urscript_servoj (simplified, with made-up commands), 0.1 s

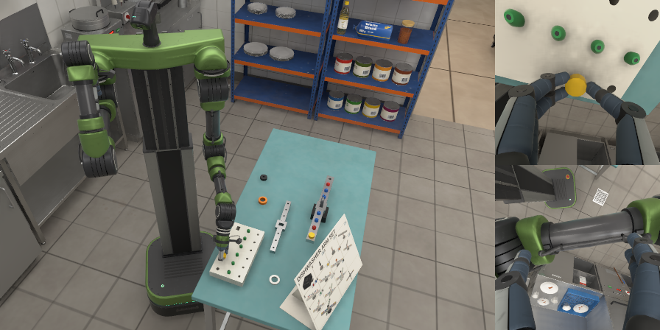R joints -4 81 128 -3 111 2, 253 -203 1658, 0 0 -100, 100 0 0, 126, tips 0 -75 146, 12 74 147, -12 74 147. L joints 2 -13 97 18 -48 151, 436 209 915, 0 0 -100, 95 -32 0, 20, tips 0 19 145, 12 -19 147, -12 -19 146. Torso joints 844. Base. Camera 1488 93 2451, -72 15 -68, 17 98 3
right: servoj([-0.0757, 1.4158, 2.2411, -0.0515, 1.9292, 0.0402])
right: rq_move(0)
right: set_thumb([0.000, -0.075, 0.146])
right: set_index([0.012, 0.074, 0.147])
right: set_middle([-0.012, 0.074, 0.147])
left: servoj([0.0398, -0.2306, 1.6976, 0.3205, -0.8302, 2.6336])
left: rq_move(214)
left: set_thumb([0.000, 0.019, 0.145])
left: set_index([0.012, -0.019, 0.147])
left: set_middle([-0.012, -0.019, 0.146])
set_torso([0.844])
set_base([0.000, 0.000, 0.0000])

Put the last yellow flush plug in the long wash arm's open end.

left: servoj([0.0380, -0.2440, 1.7956, 0.2979, -0.9111, 2.6701])
left: rq_move(244)
left: set_thumb([0.000, 0.007, 0.141])
left: set_index([0.012, -0.009, 0.143])
left: set_middle([-0.012, -0.010, 0.143])
set_base([0.000, 0.000, 0.0001])
